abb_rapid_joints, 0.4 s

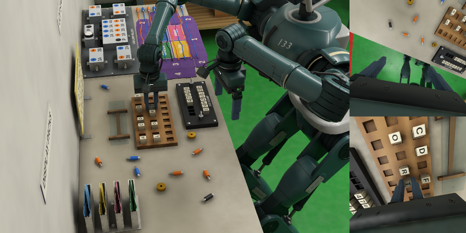R joints 107 27 -119 90 -74 70 -23, 498 -133 34, 0 -1 -100, 98 -18 0, 19. L joints 129 49 -101 115 -59 97 -115, 360 188 239, 0 0 -100, 0 -100 0, 110. Torso joints 289. Base. Camera 830 1209 1083, -23 -75 -62, -95 31 -2
T_ROB_R: MoveAbsJ [107.5,27.3,-119.0,90.2,-74.0,70.2,-23.3], vmax, fine, tool0;
T_ROB_R: g_MoveTo 18.9;
T_ROB_L: MoveAbsJ [129.4,48.9,-100.5,114.7,-58.7,97.1,-114.6], vmax, fine, tool0;
T_ROB_L: g_MoveTo 110.0;
Set_torso [288.8];
Set_base [0.0,0.0,0.0];

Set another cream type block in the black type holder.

T_ROB_R: MoveAbsJ [108.9,27.6,-118.1,90.4,-72.9,71.8,-23.6], vmax, fine, tool0;
T_ROB_R: g_MoveTo 0.0;
Set_base [-0.2,-0.1,0.0];
